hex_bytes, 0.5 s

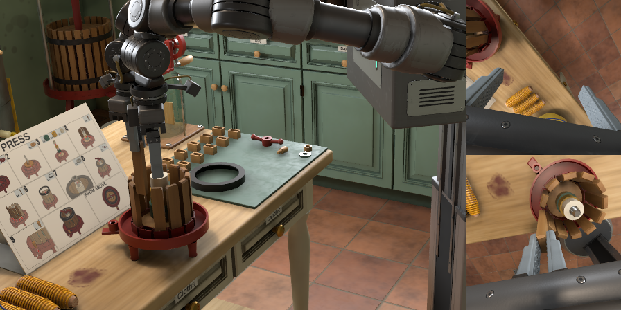R -249 631 1589, 0 100 0, 50 0 87, 11. L -184 585 1389, 0 100 0, 12 0 -99, 110. Base. Camera 916, -2 39 92, 100 6 0

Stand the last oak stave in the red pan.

7F7805B9B7EE7FB7F3FFF800800800800800800000800800800
